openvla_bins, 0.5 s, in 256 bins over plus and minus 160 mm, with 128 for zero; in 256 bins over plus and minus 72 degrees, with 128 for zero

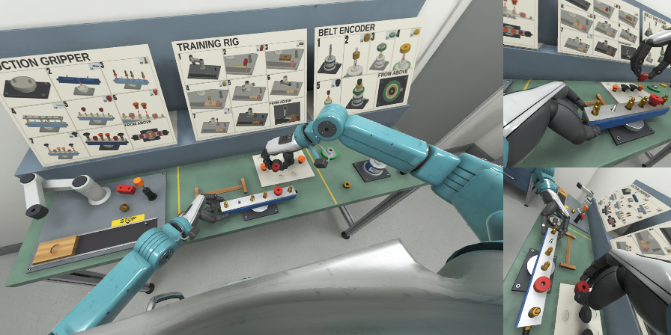R 77 -5 611, 0 57 82, -96 -23 16, 20, tips 15 28 124, 22 63 126, 4 63 125. L -86 130 608, 76 20 62, 25 78 -57, 17, tips 15 -25 124, 14 -69 125, 6 -45 63. Base. Head -14 54. Camera 616, 0 -58 -81

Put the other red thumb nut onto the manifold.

58 177 93 127 128 128 13 128 128 128 128 128 128 128 128 128 128 128 128 128 128 128 3 128 128 128 128 128 128 128 128 128 128 128 128 128 128
